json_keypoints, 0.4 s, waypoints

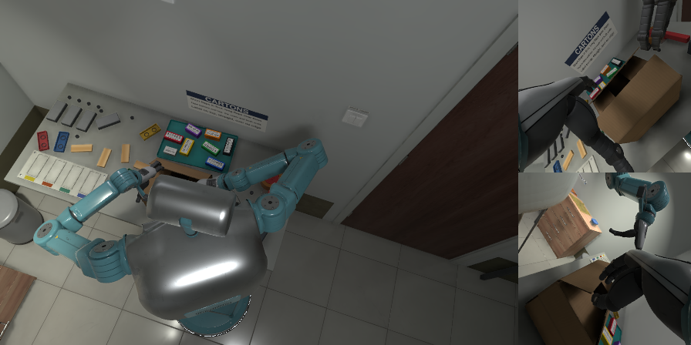R 289 -76 294, 23 20 -95, 28 92 26, 32, tips 16 25 123, 21 70 125, 4 73 125. L 365 112 314, -9 8 -99, -71 69 12, 96, tips 15 37 106, 21 -130 107, 4 -131 108. Base. Camera -273 -7 1758, 36 -20 -91, -32 -94 8
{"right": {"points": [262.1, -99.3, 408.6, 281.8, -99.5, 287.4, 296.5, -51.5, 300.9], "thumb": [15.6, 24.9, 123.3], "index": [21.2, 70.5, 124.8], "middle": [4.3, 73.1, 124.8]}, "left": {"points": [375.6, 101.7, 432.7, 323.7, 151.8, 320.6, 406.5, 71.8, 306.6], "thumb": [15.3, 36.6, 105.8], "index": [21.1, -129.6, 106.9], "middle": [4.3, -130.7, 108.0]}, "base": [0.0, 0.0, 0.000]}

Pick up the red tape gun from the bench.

{"right": {"points": [234.5, -137.4, 390.8, 275.4, -119.3, 275.5, 277.9, -64.6, 300.7], "thumb": [15.1, 18.8, 123.9], "index": [21.2, 74.6, 125.1], "middle": [4.3, 74.3, 125.2]}, "left": {"points": [375.5, 101.4, 432.5, 323.4, 151.4, 320.5, 406.5, 71.7, 306.3], "thumb": [15.5, 36.2, 105.8], "index": [20.6, -129.2, 107.5], "middle": [4.6, -130.3, 108.5]}, "base": [-0.1, 0.5, 0.000]}
